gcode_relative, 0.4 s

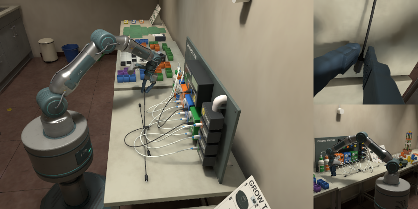R 334 515 43, -28 -10 -95, -90 -33 30, 12. Base. Camera 821 -759 849, -24 79 -56, 96 30 1

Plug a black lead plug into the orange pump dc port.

G91 G1 X-12.3 Y11.8 Z17.5 A-0.1 B-1.5 C-2.5 S0.3
